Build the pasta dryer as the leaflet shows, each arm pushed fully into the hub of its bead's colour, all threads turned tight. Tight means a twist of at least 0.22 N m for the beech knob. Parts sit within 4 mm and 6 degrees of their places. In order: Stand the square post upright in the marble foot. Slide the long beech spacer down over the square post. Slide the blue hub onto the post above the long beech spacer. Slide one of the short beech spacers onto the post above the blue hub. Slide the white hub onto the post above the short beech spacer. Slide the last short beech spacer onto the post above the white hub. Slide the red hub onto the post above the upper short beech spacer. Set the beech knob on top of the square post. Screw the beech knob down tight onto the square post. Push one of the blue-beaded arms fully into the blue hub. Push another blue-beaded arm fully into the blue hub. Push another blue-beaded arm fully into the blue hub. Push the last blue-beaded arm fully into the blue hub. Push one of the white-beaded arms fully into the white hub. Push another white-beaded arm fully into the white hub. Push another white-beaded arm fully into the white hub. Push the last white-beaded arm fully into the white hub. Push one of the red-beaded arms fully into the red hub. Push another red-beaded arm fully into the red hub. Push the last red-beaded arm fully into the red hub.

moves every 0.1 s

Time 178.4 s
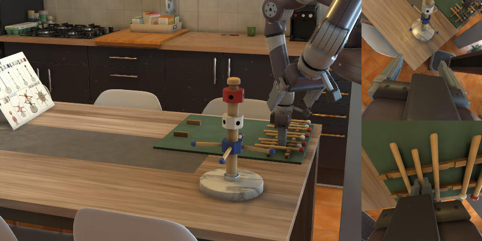C517 R591670733500600501533499595011e584544740 L565588579479579558594500534094e618494572

R499476494499501501500
R495472478498504503500
R490474460496506505500
R486477447494508508500
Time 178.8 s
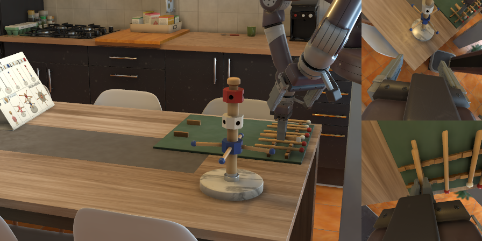C517 R588659722495600498538504592011e580534733 L565588579479579558594500534094e618494572

R485481441492509509500
R484482439490509510500
R484482439489509510500
R485481440488509510500
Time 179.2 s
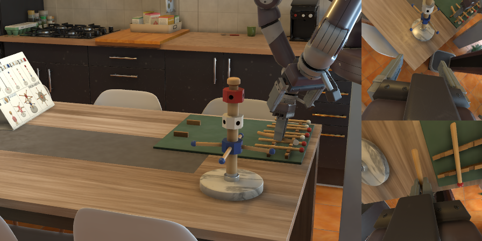C517 R580652696480597488549521585011e571530713 L565588578479579558594500534094e618494572

R485480440487509511500
R486479439486509511500
R486479439486510511500
R486478439486510512500
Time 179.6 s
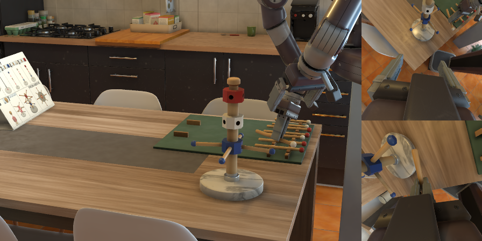C517 R574643671463589475555543572011e570528686 L565588578479579558594500534094e618494572

R486476440485509513500
R486476440484509513500
R485476441483509513500
R483476441483509514500
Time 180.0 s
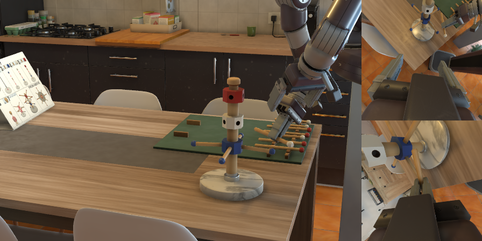C517 R567633646443574463553567552011e581526658 L565588578479579558594500534094e618494572

R481476442483510514500
R478476445483510515500
R476478452484510514500
R474481465487509512500
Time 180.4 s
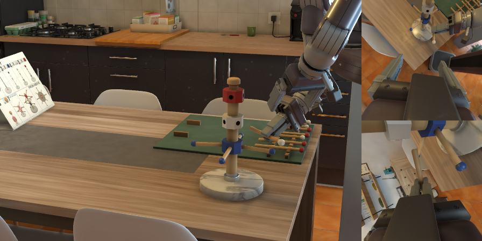C517 R557624624425551459543586528011e594526642 L565588578479579558594500534094e618494572

R474484479490508510500
R479489495493505507500
R486494507496503504500
R493497508
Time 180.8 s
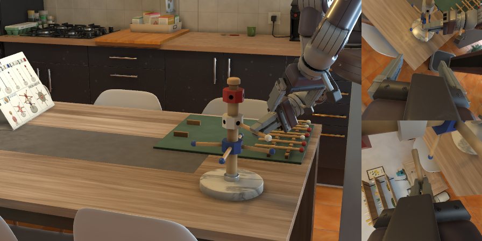C517 R549621623418541460537591518011e593528641 L565588578479579558594500534094e618494572

hold
R501499501
hold
hold
hold
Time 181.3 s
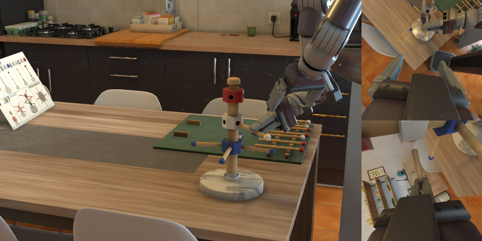C517 R549621623418541460537591518011e593528641 L565588578479579558594500534094e618494572

hold
hold
R500499502
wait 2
R501499502
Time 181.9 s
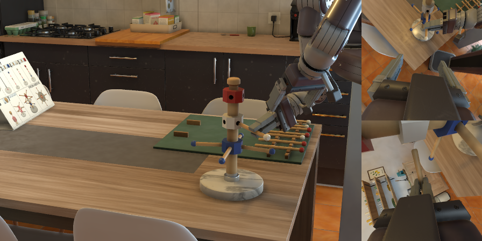C517 R548621623418541460537591518011e593528642 L565588578479579558594500534094e618494572

hold
hold
R499499505
R497499509
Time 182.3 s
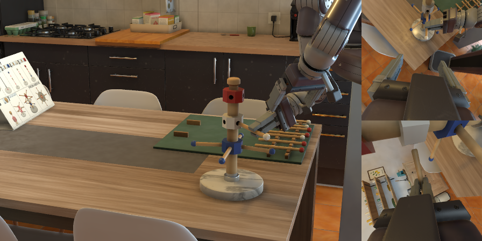C517 R548621624418541460537591518011e592528642 L565588578479579558594500534094e618494572

R496499510
R496499509
R496499510
R496499511
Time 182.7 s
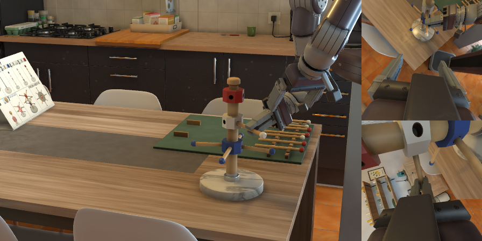C517 R546621628418541460537591518011e589528646 L565588578479579558594500534094e618494572

R496498512499500500500
R496497511498500499500
R498497507498500499500
hold
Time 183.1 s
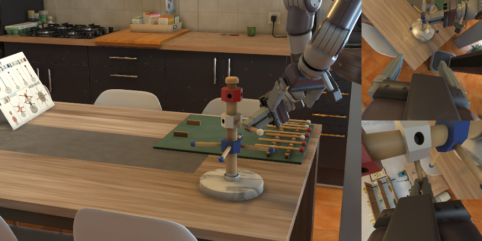C517 R545620631419541459538591516011e586528650 L565588578479579558594500534094e618494572

hold
hold
hold
R500499502500500500519
hold
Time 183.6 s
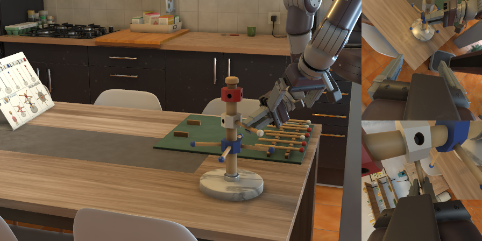C517 R545620632419541459538591516029e586528650 L565588578479579558594500534094e618494572

hold
hold
R507497503
R517492507
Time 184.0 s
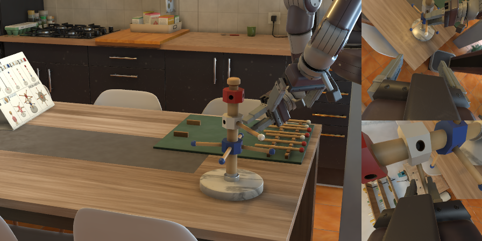C517 R546619632419541459538591516030e586527650 L565588578479579558594500534094e618494572

R522494520503498498500
R522502538509495494500
R518511553513492490496
R513517559514491488500
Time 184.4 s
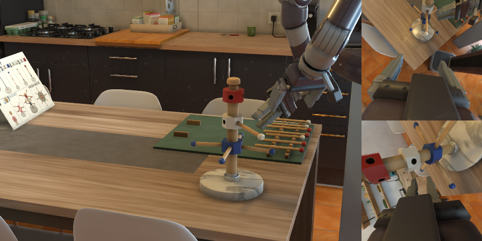C517 R555621649427555460546583532026e582524660 L565588578479579558594500534094e618494572

R509520562515492489500e465496575 Le500501500
R508520562515492490500
R510519562513493491500
R513518562512494493500
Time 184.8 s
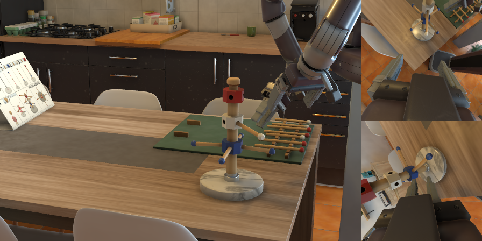C517 R559630675440572465552568552026e571523693 L565588578479579558594500534094e618494572

R516517561512494494500
R519517560512494495500
R521516560511495496500
R522516559511496497500
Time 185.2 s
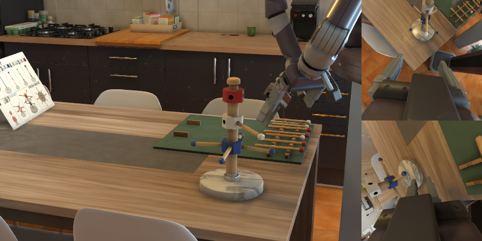C517 R567637700447581473550555566026e579524725 L565588578479579558594500534094e618494572

R523515558511496497500
R524515558511495497500
R526515557510495497500
R527515558510496497500
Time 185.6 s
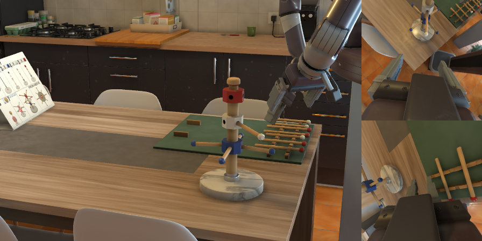C517 R578644725452586481547544577026e596526746 L565588579479579558594500534094e618494572

R527514558511496498500
R528513557511496498500
R530513557511496498500
R530512557511496498500
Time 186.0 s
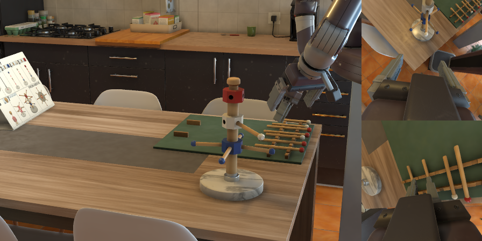C517 R590650748455589491542531585026e614529757 L565588579479579558594500534094e618494572

R531512558511496498500
R531512557512496497500
R531512556512496497500
R531511556512496498500
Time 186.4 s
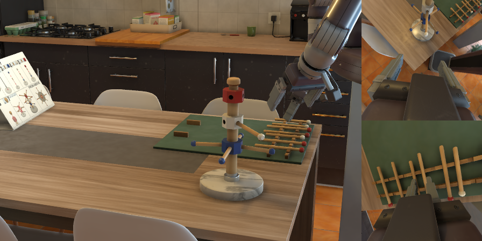C517 R604655772457590502537515592026e628533764 L565588579479579558594500534094e618494572

R530510553512496498500
R527508547511497498500
R521506537509498499500
R515504527506499499500
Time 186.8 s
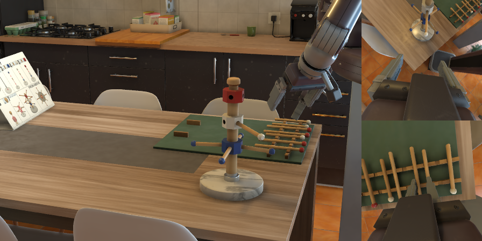C517 R615659789459590512533503594026e638538767 L565588579479579558594500534094e618494572

R508502516504499499500
R503500507
hold
hold
hold
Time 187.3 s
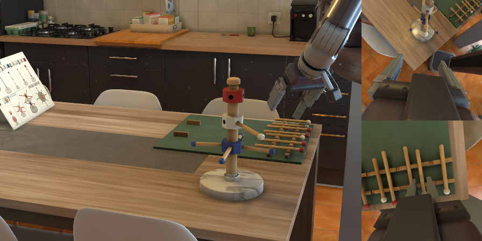C517 R616659792459590514532500595026e639539767 L565588579479579558594500534094e618494572

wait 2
R500499499
R500499498
hold
R500499498
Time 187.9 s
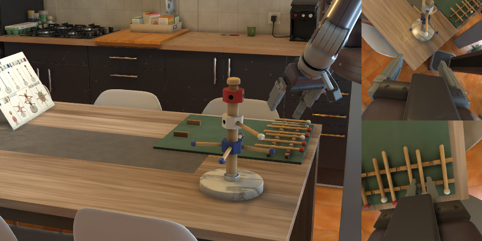C517 R616659792459590514532500595026e639539767 L565588579479579558594500534094e618494572

hold
hold
R496507500
R492516501500501500500
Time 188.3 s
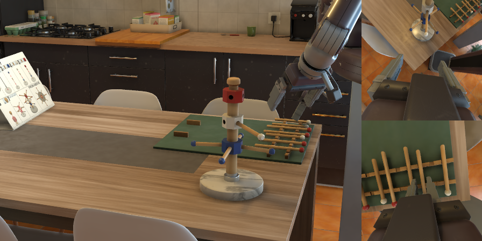C517 R615661792459590514532500595026e639541767 L565588579479579558594500534094e618494572

R491519502
R492517502
R493515502
R495512501500500500474
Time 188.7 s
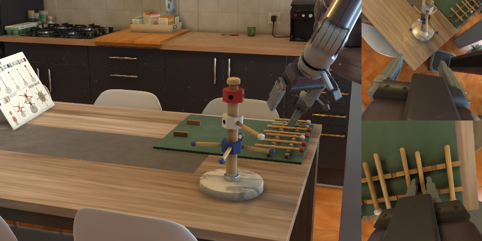C517 R611669793460590514533500595023e635549768 L565588579479579558594500534094e618494572

R497507500
hold
hold
R500499500
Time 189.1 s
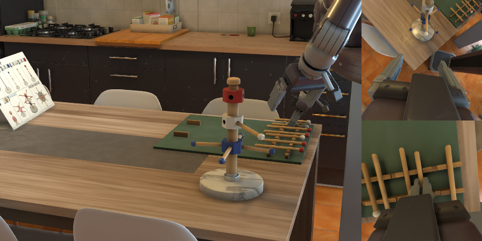C517 R611670793460590514533500595011e635550768 L565588578479579558594500534094e618494572

R499488498
R497476493499499500500
R491471473494496500500
R483473453488493500500
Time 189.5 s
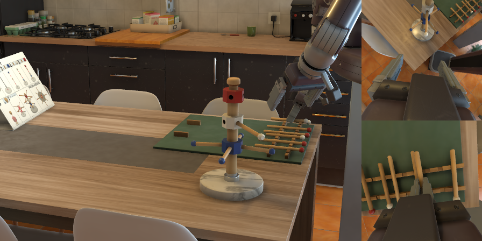C517 R608661786459591508530505595011e633542767 L565588579479579558594500534094e618494572

R478478440485491500500
R477482436484490500500
R477484435484490500500
R478484434483490500500
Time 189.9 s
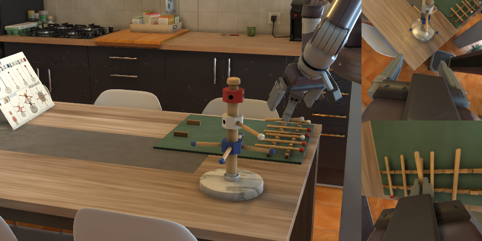C517 R598653760461590482517526595011e623533766 L565588579479579558594500534094e618494572

R478482433483490500500
R479481434483490500500
R480481434483490499500
R480480434483490499500
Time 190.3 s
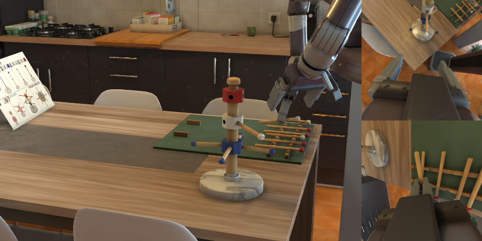C517 R588646733466584457504547588011e609529762 L565588579479579558594500534094e618494572

R481479434483490500500
R482478434482490500500
R483477435482490499500
R483477436482489499500
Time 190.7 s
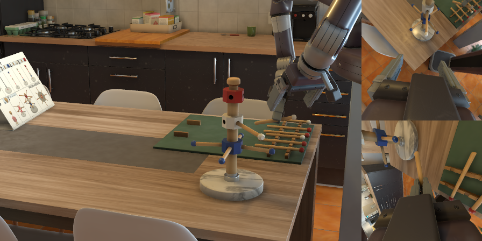C517 R579637706476571434493567574011e591528753 L565588579479579558594500534094e618494572

R483476436482489499500
R484475437482490499500
R485473437481490499500
R486474440482490499500
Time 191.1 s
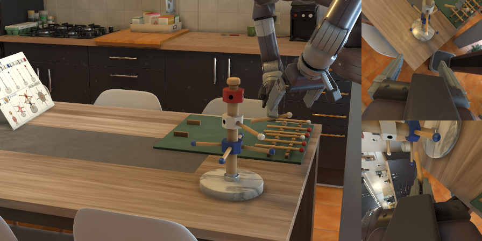C517 R572627680489552415485583553011e574529736 L565588579479579558594500534094e618494572

R487477447484491499500
R486481457487493499500
R486488471492496500500
R486494483
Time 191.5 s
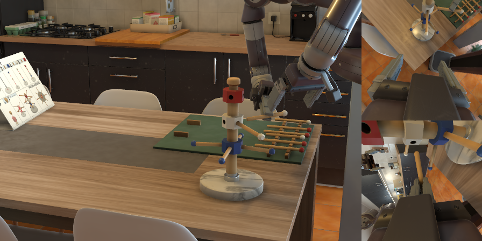C517 R565621664498539408481590539011e564530720 L565588578479579558594500534094e618494572

R492497492498500500500
hold
hold
hold
hold
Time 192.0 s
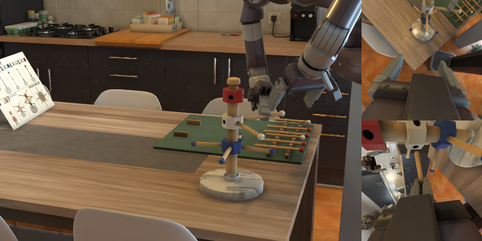C517 R564621662498538407482591538011e563530718 L565588578479579558594500534094e618494572

hold
hold
R501500501
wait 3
R497499498
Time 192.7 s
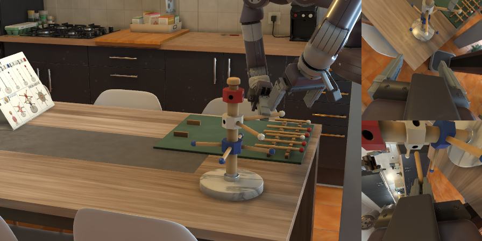C517 R563621663498538407481591538011e563530718 L565588578479579558594500534094e618494572

R493498497
R492498496
R493499496
R492499495
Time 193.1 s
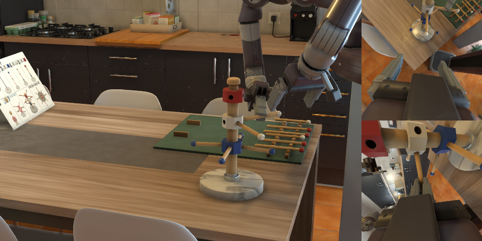C517 R560621661498538408481591538011e562530716 L565588578479579558594500534094e618494572

R491499494500500500500
R491498494501500499500
R492497496501500498500
R495497498501500498500
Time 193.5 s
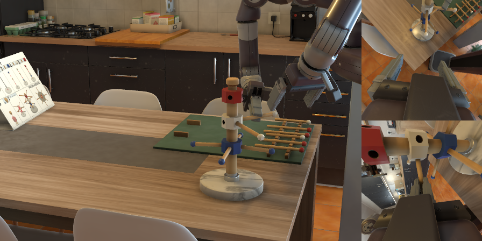C517 R556620659499539408483591539011e561529712 L565588578479579558594500534094e618494572

hold
hold
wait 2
R501499499500500500519
hold
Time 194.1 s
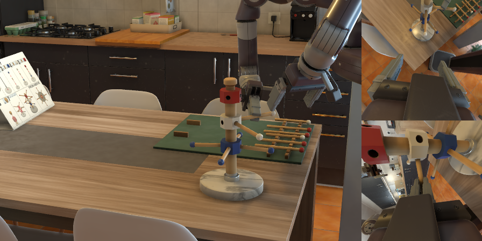C517 R555620659499539408484591539019e561528712 L565588578479579558594500534094e618494572

hold
hold
R502497507
R503493519
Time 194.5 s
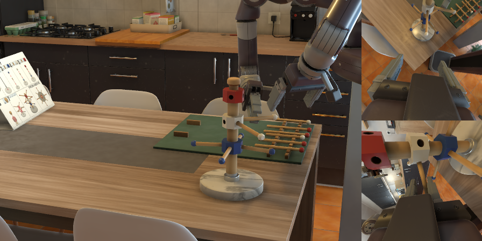C517 R555620660499539408484591539030e561528713 L565588578479579558594500534094e618494572

R507496531505503501500
R513505540512507502500
R514508534513508501500
R508505518
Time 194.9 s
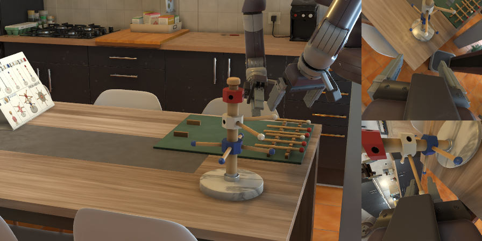C517 R559621674491550414486585551030e567523724 L565588579479579558594500534094e618494572

hold
hold
R501499499
R503500502502500501496
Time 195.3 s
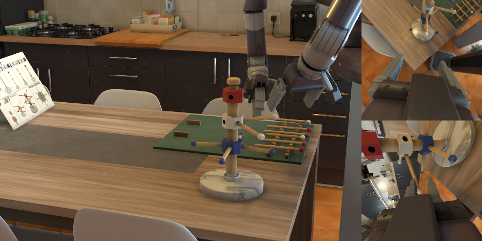C517 R560621675490552415487584553030e567522724 L565588578479579558594500534094e618494572

R512512518511506501500
R522525536521512501500
R529531547527514501500
R532532551529514499500
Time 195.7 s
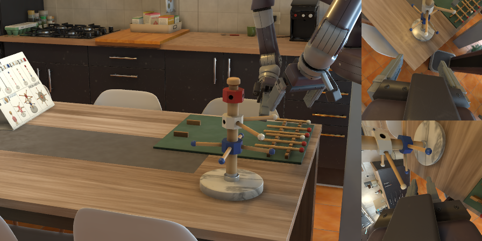C517 R567630688478571433494568573026e574520732 L565588579479579558594500534094e618494572

R533531553529513496500
R532530554528511494500
R531527556526509493500
R531524558524508492500
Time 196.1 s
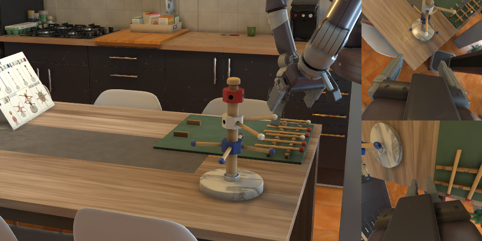C517 R580643711475592469512535593026e585522739 L565588578479579558594500534094e618494572

R529521560522507490500
R527519562520507489500
R523516562515506489500
R521514562511505490500
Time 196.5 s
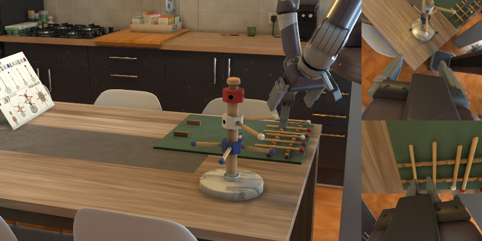C517 R592652736487599496524507597026e597525743 L565588578479579558594500534094e618494572

R518512562507504491500
R515509561503504492500
R511506552500503494500
R508503543
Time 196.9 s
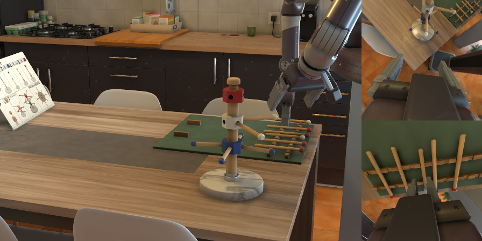C517 R599656760498600500530500596026e604529754 L565588579479579558594500534094e618494572

R507502537499501498500
R508502537498501498500
R510503546496502498500
R512503557494502498500
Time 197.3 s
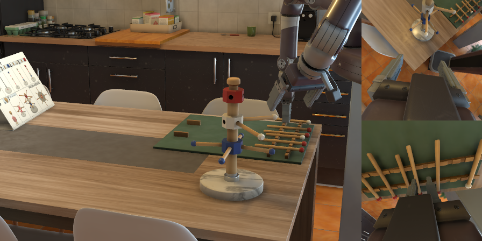C517 R603658776502600497532502595026e607532766 L565588579479579558594500534094e618494572

R515502561495501497500
R522501557498500494500
R523499551501500491500
R521499543502499489500
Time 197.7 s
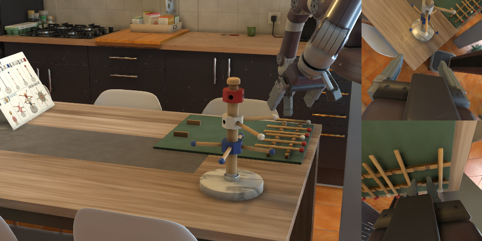C517 R611658800509599491533506594026e615542770 L565588579479579558594500534094e618494572

R518499532503499490500
R513499521503500493500
R507499510
hold
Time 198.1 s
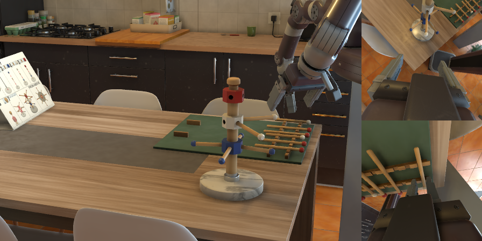C517 R616658810518598493533501594026e616549770 L565588579479579558594500534094e618494572

hold
hold
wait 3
R500499499
hold
